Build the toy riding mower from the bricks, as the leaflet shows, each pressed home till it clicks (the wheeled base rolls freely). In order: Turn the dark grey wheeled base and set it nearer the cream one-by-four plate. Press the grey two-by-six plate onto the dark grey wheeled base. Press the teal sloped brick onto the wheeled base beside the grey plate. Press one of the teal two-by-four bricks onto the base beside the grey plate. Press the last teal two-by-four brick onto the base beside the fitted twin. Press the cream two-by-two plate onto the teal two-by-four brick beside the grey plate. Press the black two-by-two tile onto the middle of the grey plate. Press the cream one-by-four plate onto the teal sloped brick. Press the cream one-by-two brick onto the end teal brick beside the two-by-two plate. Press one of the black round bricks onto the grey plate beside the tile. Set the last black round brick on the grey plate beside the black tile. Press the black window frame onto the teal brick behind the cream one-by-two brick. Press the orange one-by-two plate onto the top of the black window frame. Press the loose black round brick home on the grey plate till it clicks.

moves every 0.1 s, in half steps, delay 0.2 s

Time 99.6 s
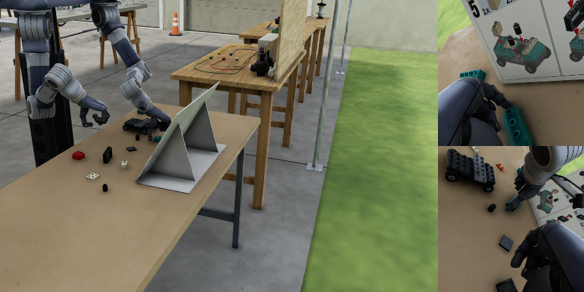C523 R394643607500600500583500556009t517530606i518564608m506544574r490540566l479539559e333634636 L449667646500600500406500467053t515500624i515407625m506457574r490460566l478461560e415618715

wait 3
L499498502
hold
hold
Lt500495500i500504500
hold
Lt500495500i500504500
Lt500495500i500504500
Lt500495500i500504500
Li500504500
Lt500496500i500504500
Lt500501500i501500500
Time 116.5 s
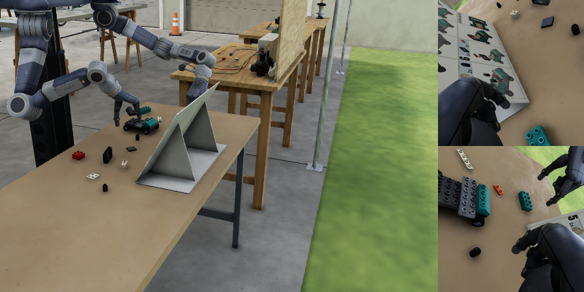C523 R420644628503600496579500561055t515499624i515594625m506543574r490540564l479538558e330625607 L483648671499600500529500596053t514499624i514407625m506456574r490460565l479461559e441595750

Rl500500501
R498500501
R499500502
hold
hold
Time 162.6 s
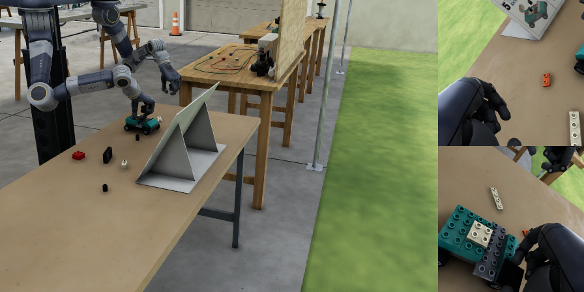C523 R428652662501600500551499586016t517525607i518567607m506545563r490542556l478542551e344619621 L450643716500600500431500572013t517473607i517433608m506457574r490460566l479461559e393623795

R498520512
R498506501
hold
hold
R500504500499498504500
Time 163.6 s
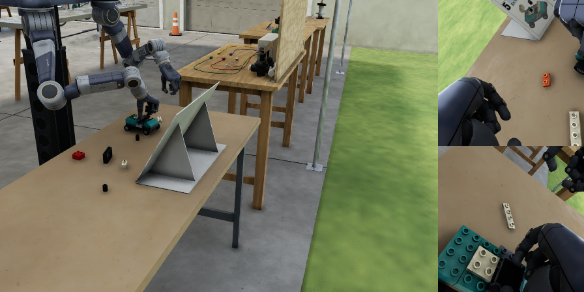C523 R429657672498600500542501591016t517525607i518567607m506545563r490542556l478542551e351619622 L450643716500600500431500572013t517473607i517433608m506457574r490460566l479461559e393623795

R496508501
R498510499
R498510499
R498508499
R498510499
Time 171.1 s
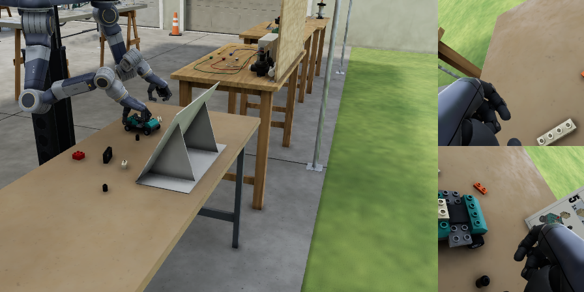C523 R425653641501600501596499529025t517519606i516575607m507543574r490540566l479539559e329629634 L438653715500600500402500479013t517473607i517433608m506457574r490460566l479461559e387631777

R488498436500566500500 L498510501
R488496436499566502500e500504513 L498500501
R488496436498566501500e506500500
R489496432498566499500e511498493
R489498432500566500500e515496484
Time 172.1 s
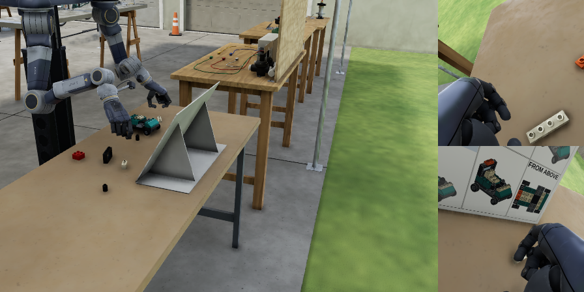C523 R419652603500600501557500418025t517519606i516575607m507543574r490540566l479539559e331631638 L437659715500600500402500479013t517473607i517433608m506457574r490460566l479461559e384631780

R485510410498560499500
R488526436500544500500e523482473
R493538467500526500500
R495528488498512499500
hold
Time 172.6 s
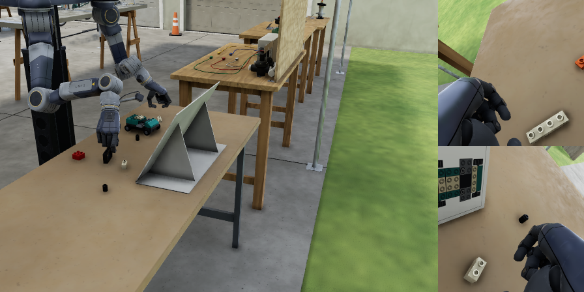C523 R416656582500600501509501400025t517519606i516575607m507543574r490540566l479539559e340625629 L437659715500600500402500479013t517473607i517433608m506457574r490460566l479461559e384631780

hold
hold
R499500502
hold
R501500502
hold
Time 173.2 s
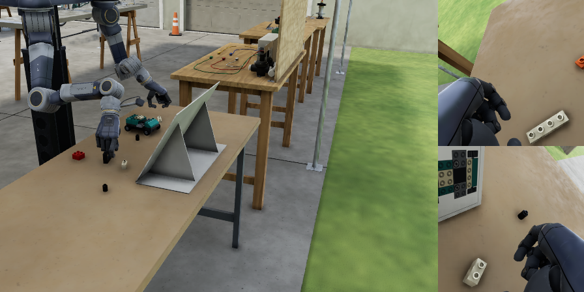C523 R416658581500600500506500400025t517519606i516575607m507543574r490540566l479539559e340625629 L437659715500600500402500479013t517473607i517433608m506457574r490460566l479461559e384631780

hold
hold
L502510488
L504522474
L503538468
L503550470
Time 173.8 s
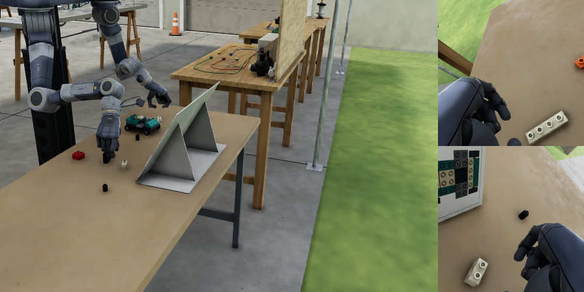C523 R416658581500600500506500400025t517519606i516575607m507543574r490540566l479539559e340625629 L438660714500600500402500479013t517473607i517433608m506457574r490460566l479461559e384631779

L501550482
L501540496
L499522502
hold
hold
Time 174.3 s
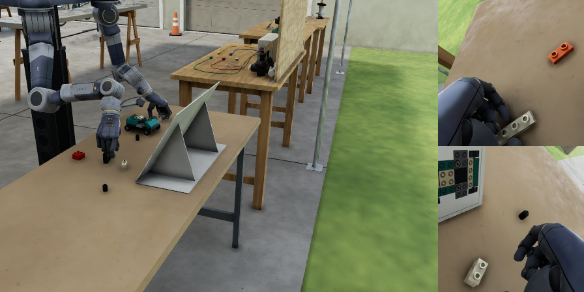C523 R416658581500600500506500400025t517519606i516575607m507543574r490540566l479539559e340625629 L439672708500600500402500479013t517473607i517433607m506457574r490460566l479461559e382633774

hold
Lt500496500i500503501
Lt500495500i500504501
hold
R499498502 L498506501500500500500i500504501
Li500504501
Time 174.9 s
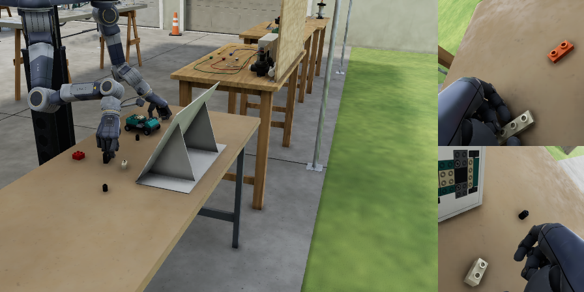C523 R416658581500600500506500400025t517519606i516575607m507543574r490540566l479539559e340625629 L439672708500600500402500479009t517470606i518435607m506457574r490460566l479461559e382633774

Lt500499501
Lt500498501i500504501
Li500499501
Lt501498499i501503499m500500499r500499499
Lt501493496i501507496m500500497r500500497l500500498
Lt502491495i502511495l500500497
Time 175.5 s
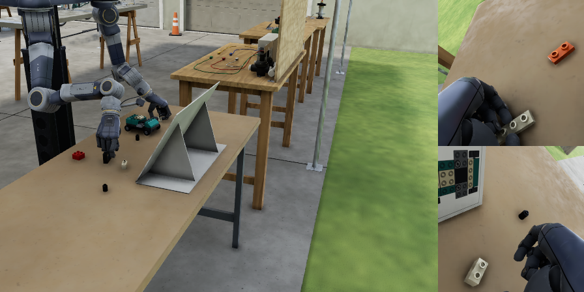C523 R416658581500600500506500400025t517519606i516575607m507543574r490540566l479539559e340625629 L439672708501600500402501479004t517467606i518439607m506457574r490460566l479461559e382633774

Li502510496m500500497r500500497
Lt502490496m500500497r500500497l501500497
Lm500500497r500500497
Li501510496m500500497r500500497l501499498
Lm500500497r500500497l500500498
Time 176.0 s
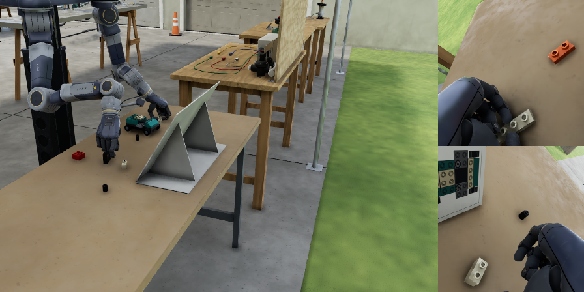C523 R416658581500600500506500400025t517519606i516575607m507543574r490540566l479539559e340625629 L439672708501600500402501479003t518467605i519440607m506457570r490460562l479461556e382633774

hold
Lt501490495m500500497r500499497l500500498
hold
Lm500500497
Lm500499498r499499499l500499499
hold
L496500501
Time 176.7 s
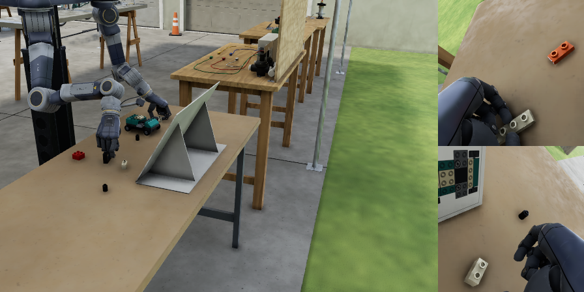C523 R416658581500600500506500400025t517519606i516575607m507543574r490540566l479539559e340625629 L439672708501600500402501479003t518467606i519440607m506457564r490459557l479460552e382633774

L496480499499502502500m500499499r500498499l500499499
L496454493499508502500
L493436469500522500500e538494486
L489430440500534500500e575486481
L487436412500546500500e597476471
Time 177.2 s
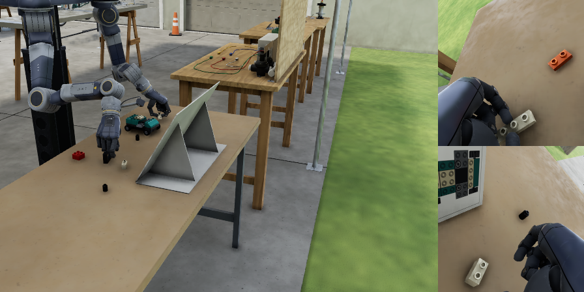C523 R416658581500600500506500400025t517519606i516575607m507543574r490540566l479539559e340625629 L439666706500600500401500483004t518467606i519440607m506455563r490457556l478459551e382633773

L486448395498554501500e600468459
L483462388498554501500e590462450
L482472388498550501500e576462441
L484496416498536501500
L489524453498520499500
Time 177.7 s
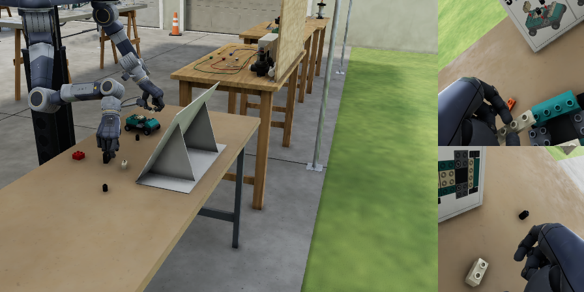C523 R417658581500600500506500400025t517519606i516575607m507543574r490540566l479539559e340625629 L435652680499600500404499528004t518467606i519440607m506455562r490457556l478459551e405626764

L495528482498510499500
hold
hold
L499500502500500500500
hold
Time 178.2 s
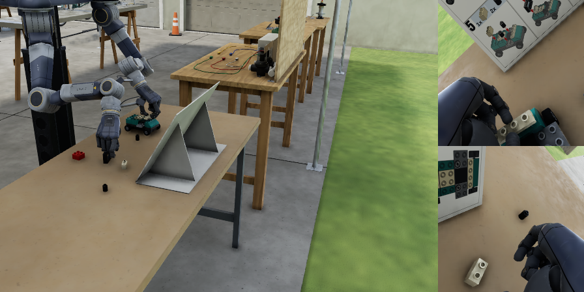C523 R416658581500600500506500400025t517519606i516575607m507543574r490540566l479539559e340626629 L434655670499600499409499541004t518467606i519440607m506455562r490457556l478459551e411623758

hold
L501504502498500499500
L501512502495500496500
L501514502
L499510502
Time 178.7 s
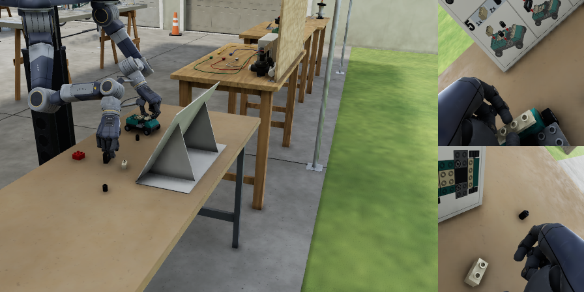C523 R416658581500600500506500400025t517519606i516575607m507543574r490540566l479539559e340626629 L434656670499600498409500541004t518467606i519440607m506455562r490457556l478459551e410623759

L499508502
L499510502
L499508502
L498506501500502500500
hold
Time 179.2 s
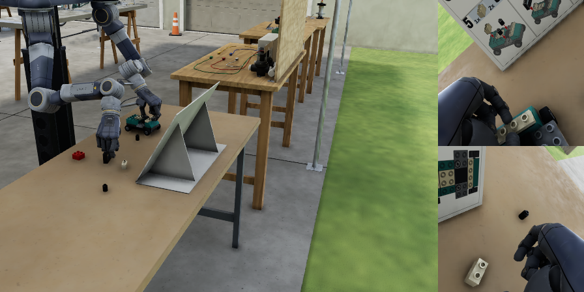C523 R416658581500600500506500400025t517519606i516575607m507543574r490540566l479539559e340626629 L434658670500600497409502541004t518467606i519440607m506455562r490457556l478459551e408625760

hold
hold
hold
L498502501t501491496
L499500502t500496498i500504498
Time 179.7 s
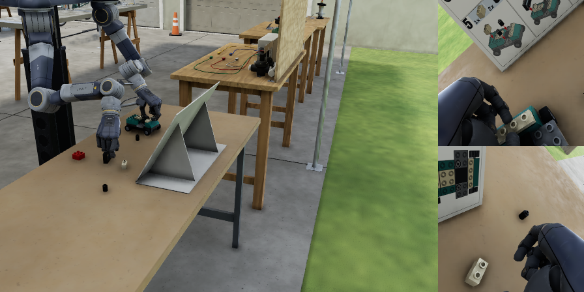C523 R416658581500600500506500400025t517519606i516575607m507543574r490540566l479539559e340626629 L435658670501600497409502542004t518467606i519440607m506455562r490457556l478459551e408625760

L500498500t500501500i500499500
L499494502t500502500i500498500
L499484502t500504502i500497500
L499476502t500503500i500497500
L498482501m500501504r500500503l500500502
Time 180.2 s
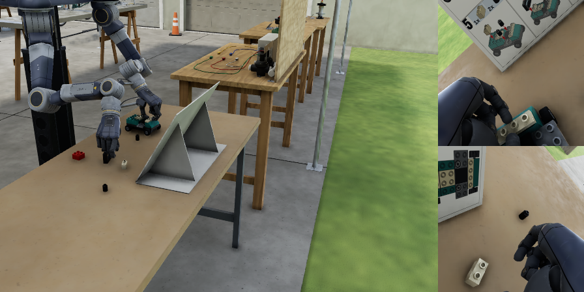C523 R416658581500600500506500400025t517519606i516575607m507543574r490540566l479539559e340626629 L435658670500600497409501542006t518468606i518439608m506455562r490457556l478459551e409624760

Li499498500m500502507r500501504l500501503
Lm500501508r500502507l501502506
Lm500501507
Lt500496500i500504500m500500506r500501506l501501506
L499500504502498499500
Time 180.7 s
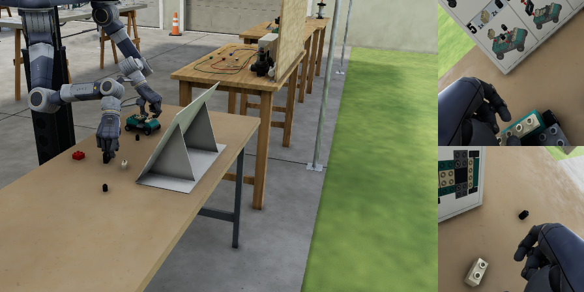C523 R416658581500600500506500400025t517519606i516575607m507543574r490540566l479539559e340626629 L435655670500600497409501542009t518470606i518435608m506457570r490459561l478460555e410624759

L499498504504496499500i501505500
Lt500498500i501505500
L499498502502500501500i501505500
Lt500498500i500505500
Lt500498500i500505500
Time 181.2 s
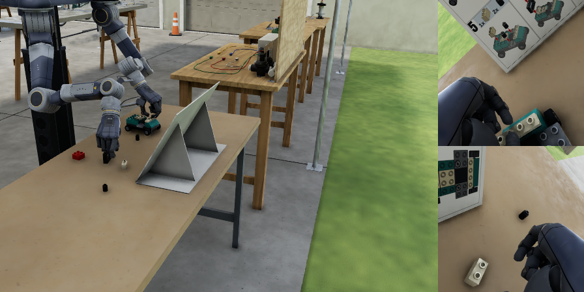C523 R416658581500600500506500400025t517519606i516575607m507543574r490540566l479539559e340626629 L435655670500600499409501541002t518466606i519441608m506457574r490459566l479461560e410623758

Lt500497501i500505500
L499500502t500497501i501504500
L499504502t500497500
L499508502t500497500
L499512502t500496500e501498502
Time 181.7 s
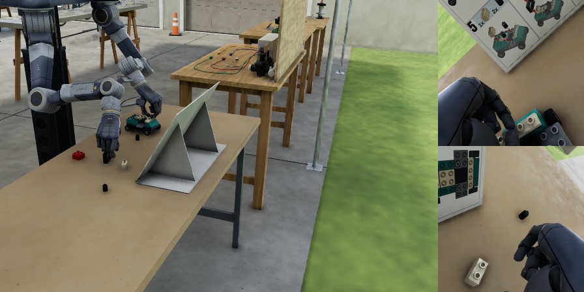C523 R416658581500600500506500400025t517519606i516575607m507543574r490540566l479539559e340626629 L435655670500600500409500541000t518463607i519448608m506457574r490459566l479461560e410623758

L498514501t500495500
L497520503t500498500
L499524504t501492494i501507496m500500498r500500499l500500499
L499526504t502484488i503514491m500500497r500500497l500500497
L497530503t503478483i504519487
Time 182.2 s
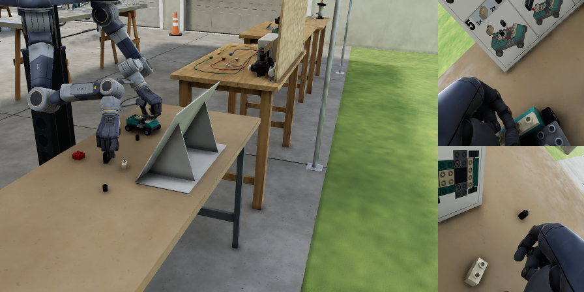C523 R416658581500600500506500400025t517519606i516575607m507543574r490540566l479539559e340625629 L435657670501600499409501541000t518461607i520449606m506457575r490459566l479461560e410623759

Lt503478485i503517490m500500497r500500497l501500497
L494524505m500500497r500500497l501499498
L494512505m500500497l501499498
L494498505m500500497r500500497l500500498
L495498503m500500497l500500498
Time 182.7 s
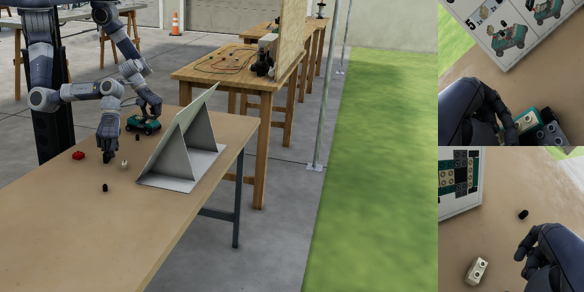C523 R416658581500600500506500400025t517519606i516575607m507543574r490540566l479539559e340625629 L435657670501600498409502541000t518461606i520450604m506456570r490459562l479460556e410624759

L497500503i504518487m500500497r500499497l500500498
Lt503480485m500500497l500499498
Lm500500497r500499497l500499498
Lt503481487i504516488l500499498
Lt502484490i503514491m500499498r500499498
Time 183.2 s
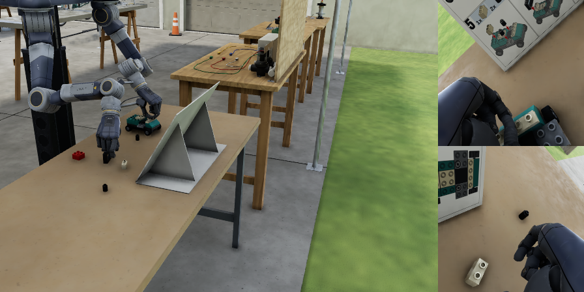C523 R416658581500600500506500400025t517519606i516575607m507543574r490540566l479539559e340626629 L435657670500600499409501541000t518459605i520451606m507456565r490459558l479459553e410624759

Lt502486491i503512492l500499499
R508502502 Lt501488493i502510494m500499500r499499500
R520510502 L499500502t500498497i500499498m500499503r500502502l501501503
R530522503 L499498502t499509501i498487501m500501508r500502505l501502507
R532538503 Lt500513500i498483501m500501509r500502509l501502505
R524544503 L502484507t500511501i498486502l500501503
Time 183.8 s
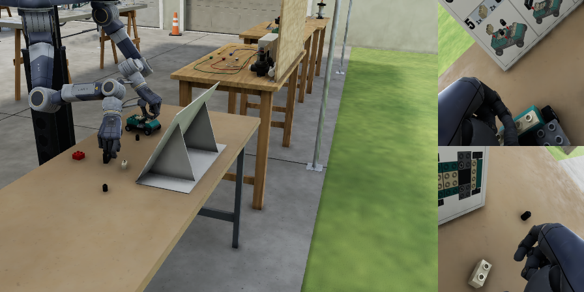C523 R418659581500600500506500400025t517519606i516575607m507543574r490540566l479539559e342625628 L435657670500600500409500541000t518459606i520450606m507455564r490458557l478458551e410624759

R510542501 L505464518498504499500t500508501m500501504l500500502
R501530502 L513456546498512499500m500500502l500500502e502498540
L524464580500518500500r500500501e486504575
R499500504 L533472606502524501500l500500501e444520588
L534478615500530500500l500500501e401536571
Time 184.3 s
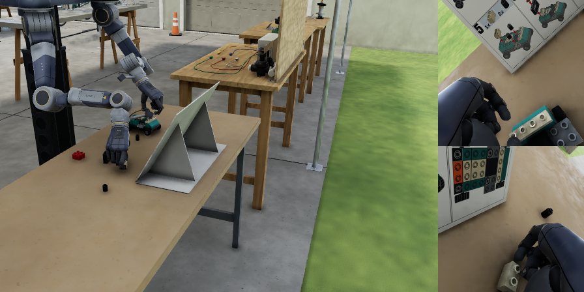C523 R424670581500600500506500400025t517519606i516575607m507543574r490540566l479539559e345624629 L436651675501600499410501544012t517472606i517434607m507457574r490460565l479460558e410623763

L536480615500532500500e402530556
L539480614502530499500e434510551
L536484603502524499500l501501501e465496548
L527488583502516501500e483492541
L517492553502508501500
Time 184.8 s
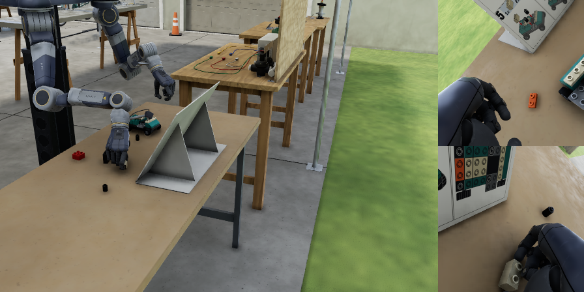C523 R424670582500600500506500400025t517519606i516575607m507543574r490540566l479539559e345624629 L445644704500600499425501566013t517473607i517433607m507456574r490460566l478460559e390629781

L506496523
L500500506
L498500501500500500500
hold
hold
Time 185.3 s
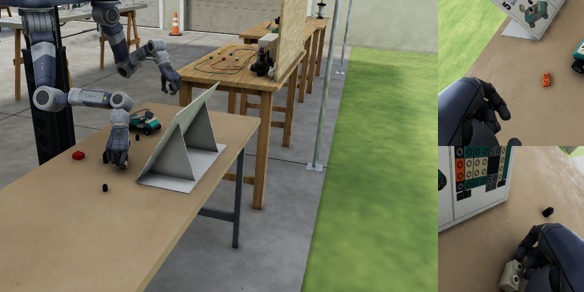C523 R424670582500600500506500400025t517519606i516575607m507543574r490540566l479539559e345624629 L450643716500600500430500572013t517473607i517433607m507456574r490460566l479461560e387628787

hold
hold
R498498499
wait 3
Rt500504500i500495500
hold
hold
Rt500502500i500495500
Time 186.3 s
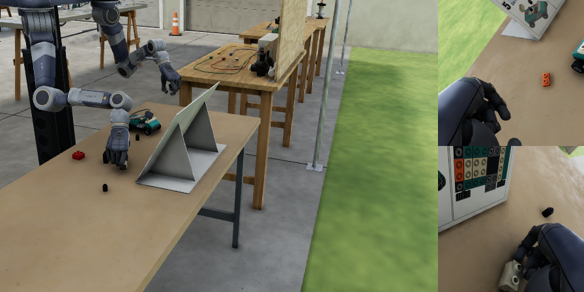C523 R424670582500600500506500400022t516520606i517572607m507543574r490540566l479539559e345624629 L449643716500600500430500572013t517473607i517433607m507456574r490460566l479461560e387628787

hold
Rt500498500i500495500
Rt501500500i500499500
Rt501505499i501497498m500500498r500501498l500500498
Rt501510498i501494497m500500497r500500497l501500497
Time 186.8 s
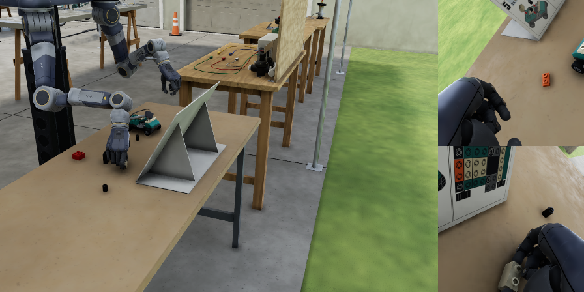C523 R424670582500600500506500400018t516522606i517566608m507543574r490540566l479539559e345624629 L449643716500600500430500572013t517473607i517433607m507456574r490460566l479461560e387628787

Ri501493497m500500497
Rt500510497i501491497m500500497r500500497l501501497
Rm500500497r500500497
Ri502490496m500500497l500500498
Rm500500497r500500497l500500498
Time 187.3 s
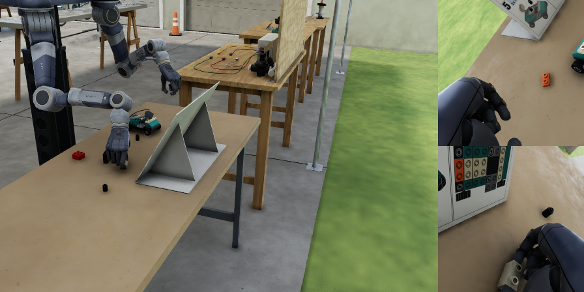C523 R424670582500600500506500400015t517525606i517567608m507543570r490540563l479539556e345624629 L449643716500600500430500572013t517473607i517433608m507456574r490460566l479461560e387628787

hold
R496486505500496500500m500500497r500501497l500501498
R496464513500488500500
R495454536500474500500m500500497r500501498l500501498e475508505
R493458571500454500500e458518521
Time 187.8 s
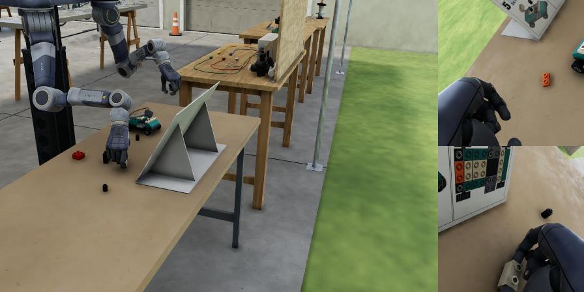C523 R424668582500600500509500400015t517525607i518567608m507543566r490541559l479540553e345624629 L450643716500600500430500572013t517473607i517433608m507456574r490460566l479461560e387628787

R493468594500440500500
R494476596502434501500m500501499r500501499l500501499
R494482590502434501500
R494486582500434500500
R493486577500432500500m500501499r499501499
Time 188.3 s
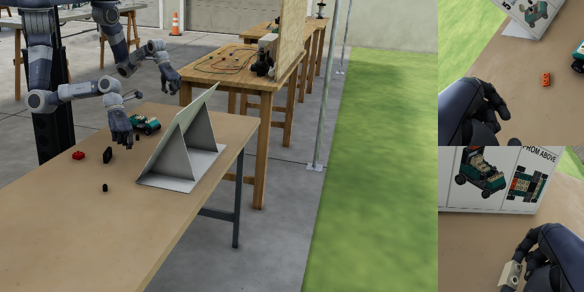C523 R422659603500600500555500416015t517525607i518567608m507544563r490542557l478541551e334630636 L449643716500600500430500572013t517473607i517433607m507456574r490460566l479461560e387628787

R493486573500432500500e474508532
R493486571500432500500e479504521
R493488571502432501500e486502511
R493488571502432501500e492500500
R494488569500432500500
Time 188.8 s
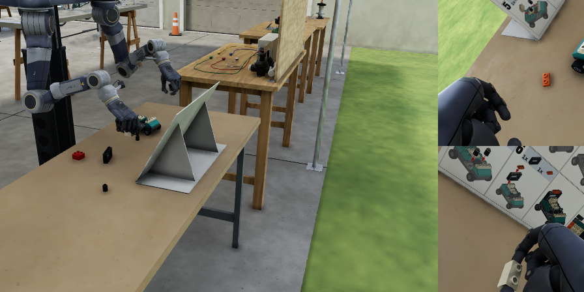C523 R421655623500600500594500465016t517525607i518567608m507545562r490543556l478542551e326633647 L449643716500600500430500572013t517473607i517433607m507456574r490460566l479461560e387628787

R493488571500432500500
R493488573500434500500
R493486573500434500500
R494486575502432501500
R493486579502432501500e526478435
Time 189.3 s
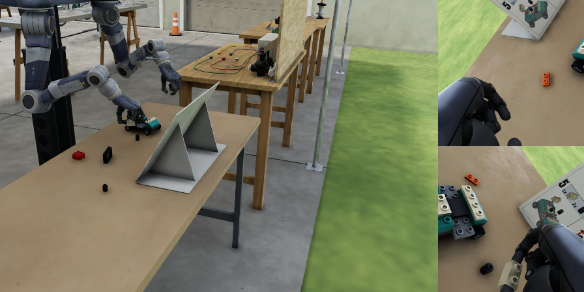C523 R419652643500600500596500527016t517525607i518567608m507545562r490543556l478542551e325632644 L449643716500600500430500572013t517473607i517433607m507456574r490460566l479461560e387628787

R494486584500434500500e535476440
R492486589500434500500
R491490600502436501500
R492504588502448501500
R495526559500464500500
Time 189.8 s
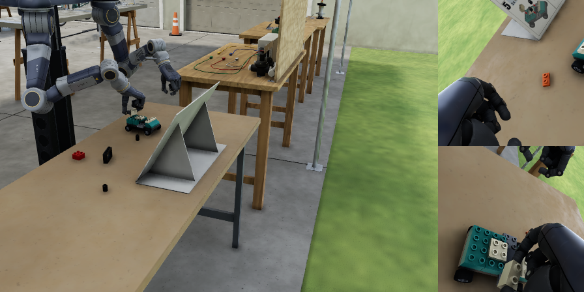C523 R417648666500600499561501579016t517525607i518567608m507545562r490543556l478542551e333627630 L449643716500600500430500572013t517473607i517433607m507456574r490460566l479461560e387628787

R498532529500482500500
R497518510
hold
hold
hold
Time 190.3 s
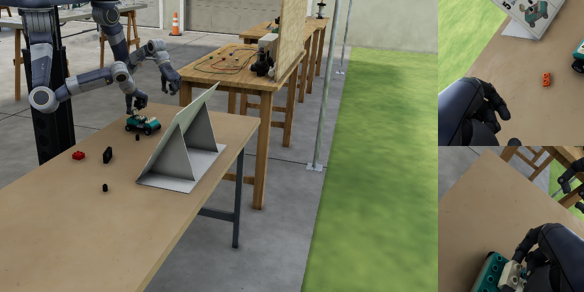C523 R416653677499600499542501591016t517525607i518567608m507545562r490543556l478542551e340625628 L450643716500600500430500572013t517473607i517433607m507456574r490460566l479461560e387628787

R500504500501500498500
R502510501501502496500
R500512500
R498512499
R498510499
R500510500
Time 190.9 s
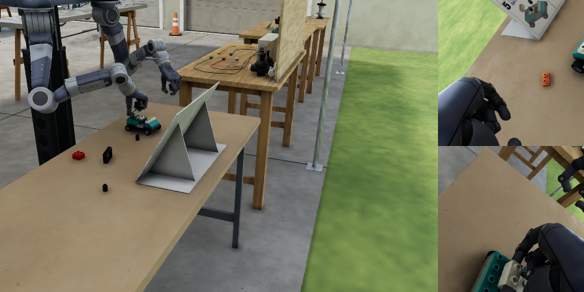C523 R417655677501600500542500591016t517525607i518567608m507545562r490543556l478542551e339626630 L449643716500600500430500572013t517473607i517433608m507456574r490460566l479461560e387628787

hold
hold
hold
hold
R498508499t501510496i502488495
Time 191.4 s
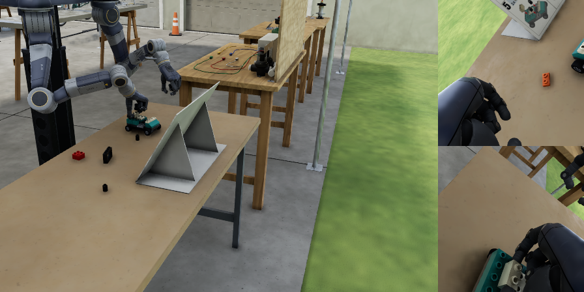C523 R417657677501600500543499590016t517525606i518567608m507545562r490543556l478542551e338627630 L449643716500600500430500572013t517473607i517433608m507456574r490460566l479461560e387628787

R500512500t501513495i502485494
R500516500i502485493
R498516501
R498516501
hold
